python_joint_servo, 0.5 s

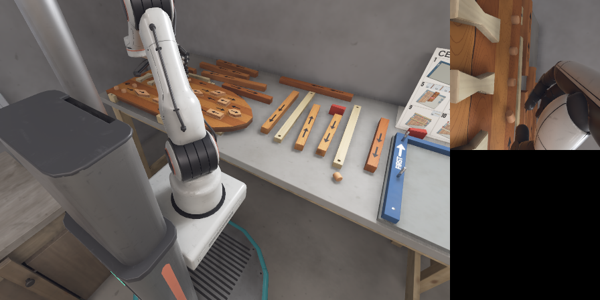R joints -61 24 100 -88 62 33, 539 430 930, 47 -55 -69, 76 65 1, 16, tips 24 40 154, 24 93 157, 9 62 105, -14 57 94, -30 56 84. Torso joints 421. Base. Camera -234 -299 1409, 60 41 -69, 55 -83 -1
arm.servo_j([-1.060, 0.413, 1.743, -1.541, 1.080, 0.574])
arm.gripper.move(0.016)
arm.move_thumb(0.024, 0.040, 0.154)
arm.move_index(0.024, 0.093, 0.157)
arm.move_middle(0.009, 0.062, 0.105)
arm.move_ring(-0.014, 0.057, 0.094)
arm.move_little(-0.030, 0.056, 0.084)
torso.move(0.421)
base.move(0.000, 0.000, 0.000)

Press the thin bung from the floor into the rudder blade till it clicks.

arm.servo_j([-1.060, 0.431, 1.752, -1.558, 1.069, 0.610])
arm.move_ring(-0.014, 0.057, 0.093)
